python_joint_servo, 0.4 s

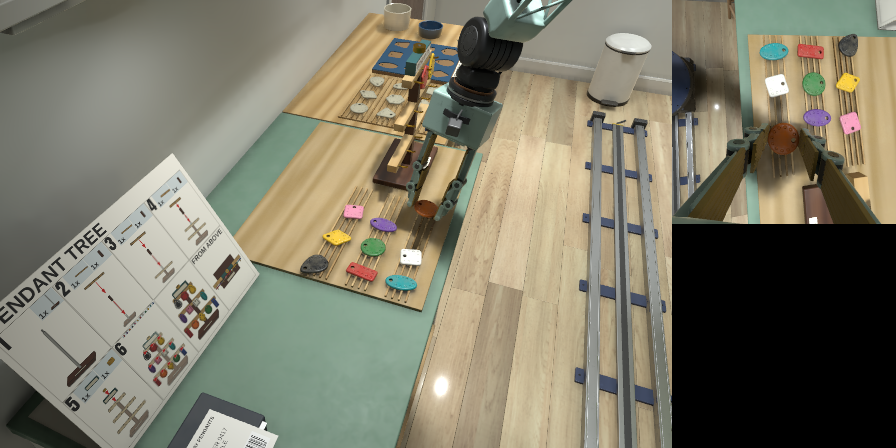R joints 19 41 107 28 32 47, 775 -169 940, 12 22 -97, 99 -1 12, 52. Torso joints 160. Base. Camera 479 644 1656, 40 -61 -68, -84 -55 0
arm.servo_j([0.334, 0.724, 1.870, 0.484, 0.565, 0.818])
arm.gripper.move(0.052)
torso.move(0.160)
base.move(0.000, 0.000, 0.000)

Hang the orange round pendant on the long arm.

arm.servo_j([0.504, 0.709, 1.917, 0.980, 0.573, 0.117])
arm.gripper.move(0.049)
